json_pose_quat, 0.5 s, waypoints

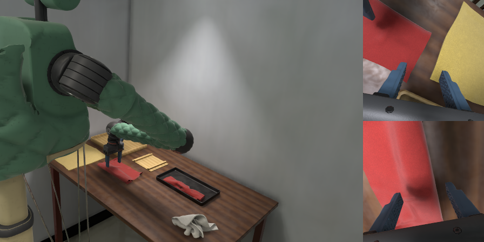R 525 211 67, 0 0 -100, -100 -1 0, 71. L 621 343 102, -54 -2 -84, -26 95 15, 55. Base. Camera -443 -1088 957, 71 60 -35, 67 -74 9
{"right": {"position": [0.525, 0.211, 0.067], "rotation": [0.002, 0.711, -0.703, -0.002], "gripper": 0.071}, "left": {"position": [0.621, 0.343, 0.102], "rotation": [0.282, 0.147, -0.947, -0.033], "gripper": 0.055}, "base": [0.000, 0.000, 0.000]}

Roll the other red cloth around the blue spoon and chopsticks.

{"right": {"position": [0.525, 0.210, 0.068], "rotation": [0.002, 0.710, -0.704, -0.001]}, "left": {"position": [0.637, 0.328, 0.085], "rotation": [0.281, 0.023, -0.960, -0.003]}}
